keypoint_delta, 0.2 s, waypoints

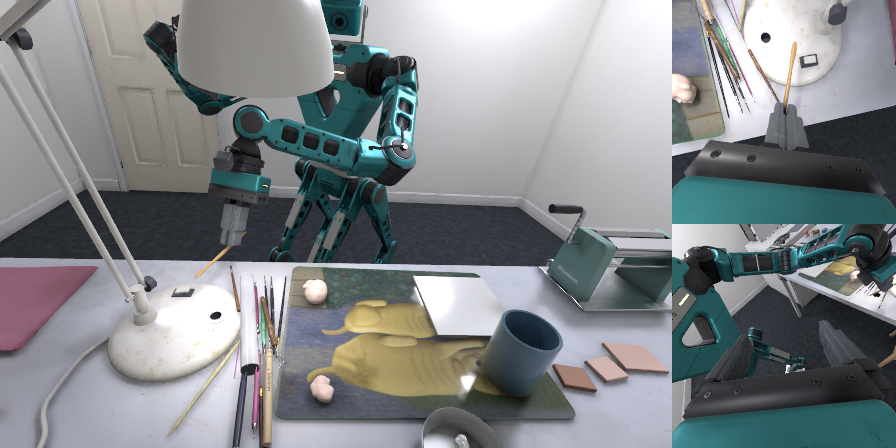R -262 90 829, 86 42 -29, -42 26 -87, 94. L -169 312 472, -12 90 -42, -96 0 29, 5. Camera 394, 4 49 87, 100 -8 0

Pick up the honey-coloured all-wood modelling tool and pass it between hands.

R500500500499500500500501500 L448500507497500499506500498
